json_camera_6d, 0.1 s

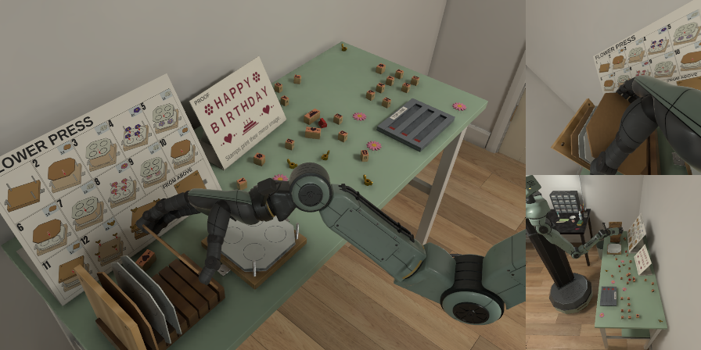R -157 130 833, -62 77 -16, -72 -48 50, 115, tips 20 -27 140, 27 138 142, 5 138 143, -16 137 139. Base. Camera 823, -1 -72 -69
{"arm": {"position": [-0.157, 0.130, 0.833], "rotation": [-0.312, -0.426, -0.849, -0.720, -0.477, 0.504], "gripper": 0.115, "thumb": [0.020, -0.027, 0.140], "index": [0.027, 0.138, 0.142], "middle": [0.005, 0.138, 0.143], "ring": [-0.016, 0.137, 0.139]}, "base": [0.000, 0.000, 0.000]}

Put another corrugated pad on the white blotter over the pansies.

{"arm": {"position": [-0.142, 0.123, 0.845], "rotation": [-0.406, -0.291, -0.866, -0.722, -0.478, 0.499], "gripper": 0.115, "thumb": [0.018, -0.024, 0.141], "index": [0.027, 0.129, 0.146], "middle": [0.005, 0.132, 0.145], "ring": [-0.016, 0.135, 0.140]}, "base": [0.000, 0.000, 0.000]}
